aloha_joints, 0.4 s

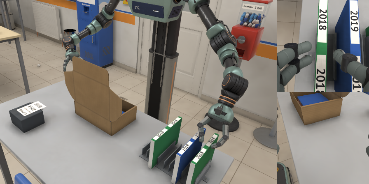R joints -10 38 77 113 -67 -16, 431 -297 137, 39 83 -39, 91 -41 4, 126, tips 0 -75 146, 12 74 147, -12 74 147. L joints 17 50 54 68 -53 55, 561 640 170, 57 -1 -82, -1 -100 1, 31, tips 0 24 146, 12 -24 146, -12 -23 147. Torso joints 843. Base. Camera 1245 815 732, -70 -52 -49, -62 78 6
[0.291, 0.871, 0.947, 1.179, -0.919, 0.956, 0.24, 0.000, 0.024, 0.146, 0.012, -0.024, 0.146, -0.012, -0.023, 0.147, -0.177, 0.656, 1.352, 1.969, -1.173, -0.274, 1.00, 0.000, -0.075, 0.146, 0.012, 0.074, 0.147, -0.012, 0.074, 0.147, 0.843, 0.000, 0.000, 0.000]

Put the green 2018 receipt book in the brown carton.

[0.406, 0.787, 0.764, 1.128, -0.877, 0.837, 0.14, 0.000, 0.017, 0.146, 0.012, -0.018, 0.146, -0.012, -0.016, 0.147, -0.180, 0.657, 1.355, 1.971, -1.171, -0.275, 1.00, 0.000, -0.075, 0.146, 0.012, 0.074, 0.147, -0.012, 0.074, 0.147, 0.843, 0.000, 0.000, 0.000]
